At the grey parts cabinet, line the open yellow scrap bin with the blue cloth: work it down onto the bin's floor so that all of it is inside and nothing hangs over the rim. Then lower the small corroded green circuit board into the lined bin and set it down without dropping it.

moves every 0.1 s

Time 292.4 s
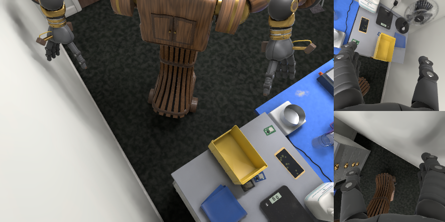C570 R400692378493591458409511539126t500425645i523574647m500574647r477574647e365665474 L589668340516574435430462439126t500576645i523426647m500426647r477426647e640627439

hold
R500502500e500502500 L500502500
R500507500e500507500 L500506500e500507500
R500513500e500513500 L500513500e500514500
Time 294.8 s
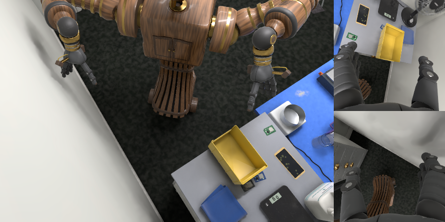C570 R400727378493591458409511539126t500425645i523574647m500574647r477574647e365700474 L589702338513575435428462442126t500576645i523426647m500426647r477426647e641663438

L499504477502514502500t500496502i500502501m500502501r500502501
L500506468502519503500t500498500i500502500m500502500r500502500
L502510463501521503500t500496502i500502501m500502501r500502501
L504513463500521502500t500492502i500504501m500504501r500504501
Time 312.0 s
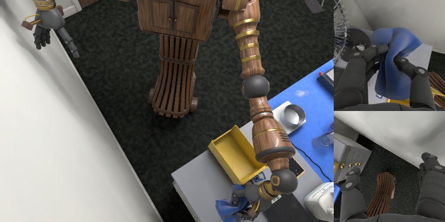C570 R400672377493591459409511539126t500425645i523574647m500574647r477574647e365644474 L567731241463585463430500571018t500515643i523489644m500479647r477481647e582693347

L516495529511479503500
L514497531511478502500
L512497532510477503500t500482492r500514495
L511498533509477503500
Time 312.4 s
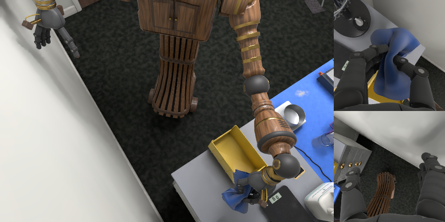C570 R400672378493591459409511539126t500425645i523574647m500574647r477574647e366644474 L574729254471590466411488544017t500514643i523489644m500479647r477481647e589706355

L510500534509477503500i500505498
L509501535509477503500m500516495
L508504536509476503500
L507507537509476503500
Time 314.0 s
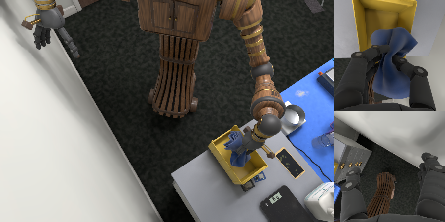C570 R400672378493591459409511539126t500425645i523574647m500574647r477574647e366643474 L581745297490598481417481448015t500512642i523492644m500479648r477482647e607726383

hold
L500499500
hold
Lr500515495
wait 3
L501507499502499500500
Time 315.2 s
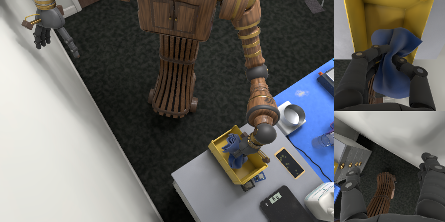C570 R400672378493591458409511539126t500425645i523574647m500574647r477574647e366643474 L582755296491599488417486446015t500512642i523493644m500479648r477482647e602728382

L498537501507501497500
L498534501505500498500
L498530500t500483492m500518494
L499528501501500500500
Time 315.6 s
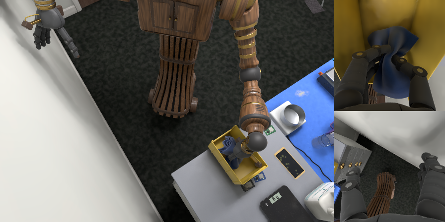C570 R400672377493591459409511539126t500425645i523574647m500574647r477574647e366643474 L580773297494600496416492446014t500511642i523494643m500479648r477481648e595731382

L500525501r500516494
L500522500
L500520500
L500517501
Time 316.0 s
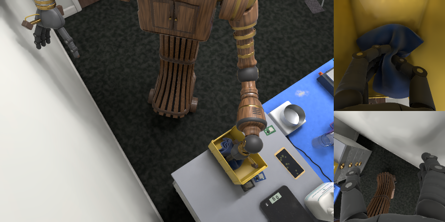C570 R400672378493591459409511539126t500425645i523574647m500574647r477574647e366644474 L580782297493600496416493446014t500511642i523494643m500479648r477481647e593733384

L500513502
L500509502i500502499
Lt500484493m500518494r500515495
Lt500495497i500492502m500508496r500506497
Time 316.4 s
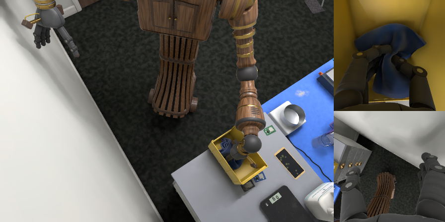C570 R400672378493591458409511539126t500425645i523574647m500574647r477574647e366643474 L580784297494600495416492446014t500511642i523495643m500479648r477482647e592733384

L500506500501500500500t500518503i500480504m500491499r500488500
Lt500529503i500464504m500482499r500478499
L501505501t500533503i500466503m500479500r500479500
Lt500533500i500468501m500477499r500475499
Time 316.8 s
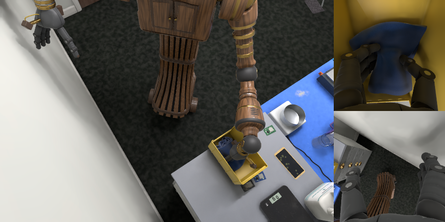C570 R400672378493591458409511539126t500425645i523574647m500574647r477574647e366644474 L580784297494600496416493446055t500536645i523469646m500463647r477466647e592733384

Lt500527498i500472499m500482499r500479499
Lt500521497i500475498m500486498r500482498
Li500479498r500487499
Li500482498
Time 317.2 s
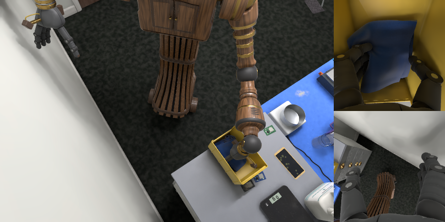C570 R400672378493591458409511539126t500425645i523574647m500574647r477574647e366643474 L581784297494600496416493446084t500553645i523456646m500451645r477452645e592733384

Lt500498500i500498501m500501501r500501501
Lt500489500i500504501m500505501r500506501
Lt500484500i500507501m500508501r500509501
Lt500486500i500506500m500508501
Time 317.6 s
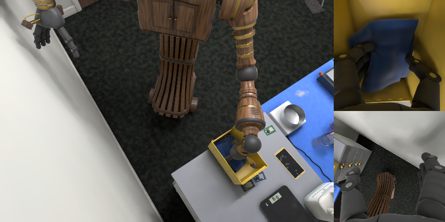C570 R400672378493591458409511539126t500425645i523574647m500574647r477574647e366643474 L581784297494600496416493446070t500543645i523461646m500455646r477456646e592733384

hold
Lt500494499i500505500m500507500r500507500
hold
Lt500498500m500506500
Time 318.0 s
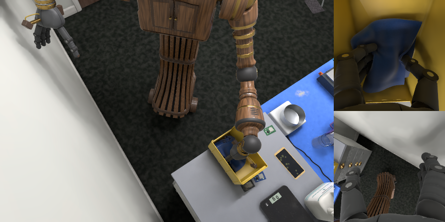C570 R400672378493591458409511539126t500425645i523574647m500574647r477574647e366643474 L581784297495600497416494446059t500537644i523466646m500459646r477461646e592733384

L499504500i500502500r500504500
Lt500500501
Li500501501
Lt500501501
Lt500503500i500497501m500500501r500499501
Lt500508500i500490501m500496501r500494501
Lt500511500i500486501m500492501r500491501
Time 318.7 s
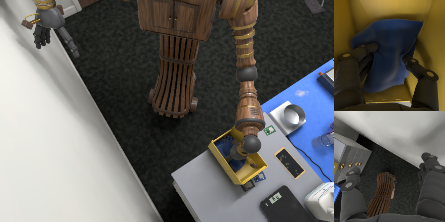C570 R400672378493591458409511539126t500425645i523574647m500574647r477574647e366643474 L581784297495600496416494446060t500539645i523467646m500461646r477462646e592733384

Li500485500m500492500r500490500
Li500485500m500493500r500491500
Lt500504500i500485500m500494500r500492500
Lt500504499i500486499r500493500
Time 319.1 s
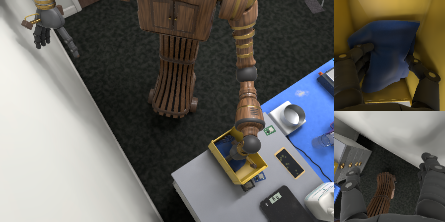C570 R400672378493591458409511539126t500425645i523574647m500574647r477574647e366643474 L580784297495600496416493446075t500546645i523459646m500453646r477455646e592733384

Lt500504499i500485499r500493500
Lt500504499i500485499
hold
Li500485500
Lt500505499m500499501
Li500485500r500495501
Li500485500m500500501
hold
L500503501t500507499i500482498m500498500r500493500
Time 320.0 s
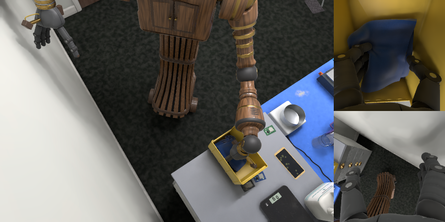C570 R400672378493591458409511539126t500425645i523574647m500574647r477574647e366643474 L580784297494600496416493446078t500548645i523455647m500452647r477453647e592733384

L500498500t500508499i500481498r500492500
L501492500t500508499i500480498
L501484499t500508499
L501476500i500484498m500500501
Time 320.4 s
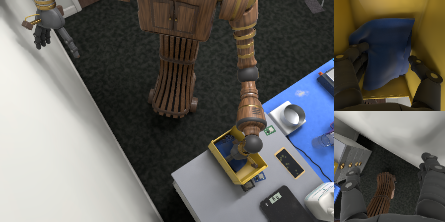C570 R400672377493591459409511539126t500425645i523574647m500574647r477574647e366643474 L581781297493600496416492446086t500553645i523448647m500448646r477447647e593733384

L501467501m500502501r500501500
L501461501499500500500t500502500i500492499r500504500
L502457500497499500500t500497500i500494499m500500499r500501500
L502455500494498501500t500485500i500507501m500504499r500504500
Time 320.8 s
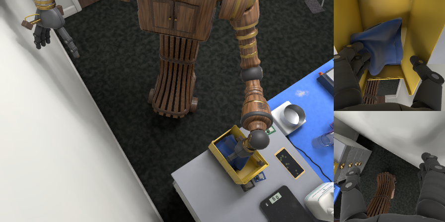C570 R400672378493591459409511539126t500425645i523574647m500574647r477574647e366644474 L581764297493600493416491446087t500555644i523437646m500450647r477448647e597730382

L502456501493499502500t500475500i500515502m500508500r500508501
L501460502493500503500t500472498i500519502m500511500r500511500
L500470503494500503500t500506500i500505500m500498500r500501499
L499481503496500502500t500515500i500498499m500495499r500498499
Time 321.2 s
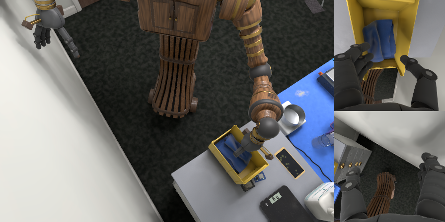C570 R400672378493591459409511539126t500425645i523574647m500574647r477574647e366643474 L581747297490598482417482447057t500533644i523452648m500458647r477456647e606726383

L499490502t500518501i500499499m500493500r500495500
Lt500509500r500497500
R500500500 Li500502500
hold
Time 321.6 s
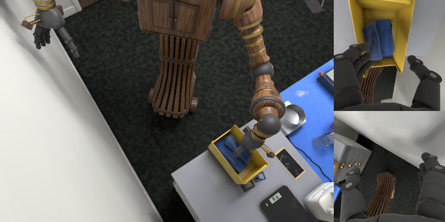C570 R400672378493591459409511539126t500425645i523574647m500574647r477574647e366644474 L581745298490598481417481447081t500550645i523451647m500451647r477451647e607726383

hold
hold
Lt500504501i500492500m500497501r500492500
Lt500513502i500479498m500488502r500476498
Lt500520501i500457489m500481501r500464494
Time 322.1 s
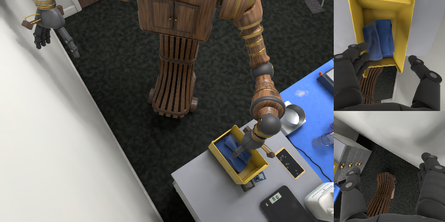C570 R400672378493591458409511539126t500425645i523574647m500574647r477574647e365644474 L581745298489598481417481447089t500554646i523444647m500447648r477443647e607726383

Lt500519500i500459486m500480499r500457484
Lt500516498m500486498r500472487
Lt500509498i500486492r500483489
hold
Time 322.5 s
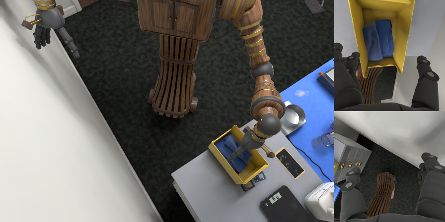C570 R400672378493591459409511539126t500425645i523574647m500574647r477574647e365644474 L581745298489598481417481447126t500574646i523404634m500427647r477404634e607726383

Li500496497r500496497
L501500501t500496500i500496497m500504500r500496497
L507501503t500488500m500512500
L515503507500501500500t500488500m500512500
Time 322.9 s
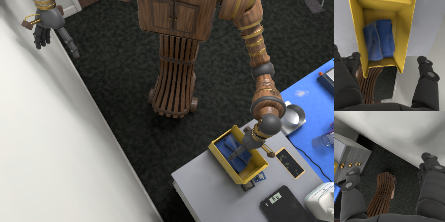C570 R400672378493591459409511539126t500425645i523574647m500574647r477574647e365644474 L582745298489598481417481447122t500571646i523398629m500431647r477399630e609725384

L526504514t500490499m500511499
L535505521501502499500t500492499m500511499
L540505526503503496500t500494500m500511500
L540507528504503494500t500494500m500512500
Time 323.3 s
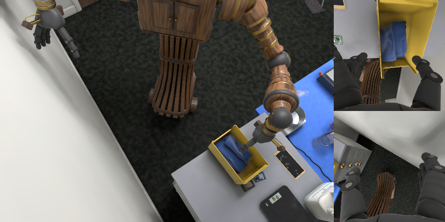C570 R400672378493591459409511539126t500425645i523574647m500574647r477574647e365645474 L596747306492598483415485449096t500560645i523397629m500446646r477398629e626718393

L539511528505503492500t500494500m500513500
L537516527506503491500t500493500m500512500
L536521526506503491500t500492500m500511500
L536525524506503492500t500491500m500505500
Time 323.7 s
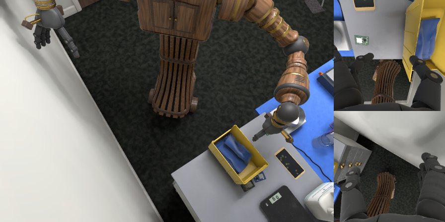C570 R400672378493591459409511539126t500425645i523574647m500574647r477574647e365645474 L613754319504600491412500453076t500553645i523397629m500459646r477398629e640706404

L535528523505502494500t500491500m500504500
L533530523505502496500t500490499
L531529521504502497500t500491499
L529526519503501498500t500501500m500504500
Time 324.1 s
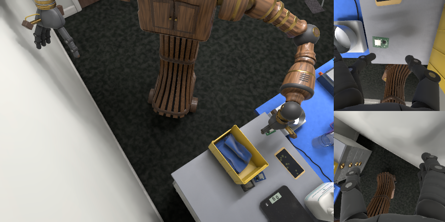C570 R400672378493591459409511539126t500425645i523574647m500574647r477574647e365644474 L628767329511599498411509456063t500543645i523397629m500463646r477398629e647697411

L522519515t500493500i500502502m500516498r500502502
L514512510t500498500i500501500m500502500r500499500
L507506505t500489499i500502502m500510498r500502502
Lt500497500i500499499m500492501r500499499
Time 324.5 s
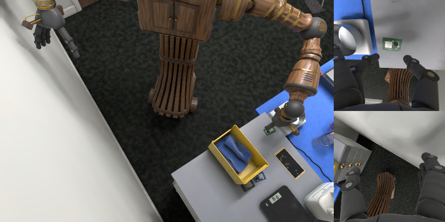C570 R400672378493591459409511539126t500425645i523574647m500574647r477574647e365645474 L635774333512599499411510456051t500539645i523400632m500470646r477398630e650691413

Li500496497
Li500497497
Lt500501500
hold
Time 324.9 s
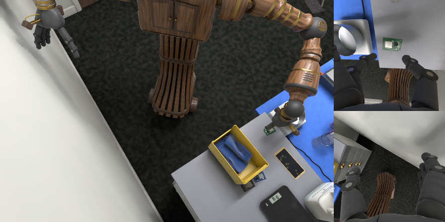C570 R400672378493591459409511539126t500425645i523574647m500574647r477574647e365645474 L635774333512599500411510456055t500538645i523398629m500464647r477398629e650691413

hold
L499500501
hold
hold
hold
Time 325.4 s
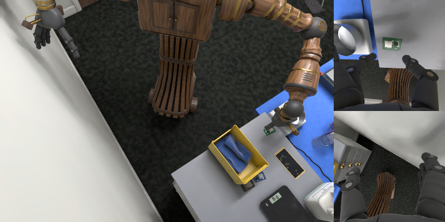C570 R400672378493591459409511539126t500425645i523574647m500574647r477574647e365645474 L635774333512599500411510456056t500538645i523397629m500464647r477398629e650691413

L501506499499500501500
L501513498497500502500
L501520497494501502500
L502525497493501502500
